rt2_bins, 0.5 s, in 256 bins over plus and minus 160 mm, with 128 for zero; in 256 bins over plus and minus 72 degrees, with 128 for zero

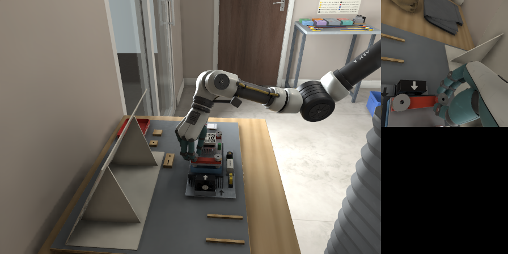R 573 -272 952, 0 0 -100, 74 67 -1, 15, tips 17 31 124, 23 61 125, 6 62 125, -10 41 57, -22 41 52. Base. Camera 703 396 1466, -15 -84 -52, -98 19 -2

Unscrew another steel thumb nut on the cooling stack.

0 129 128 128 128 128 130 254 127 128 127 128 128 128 128 128 128 128 129 128 128 128 128 128 128 128
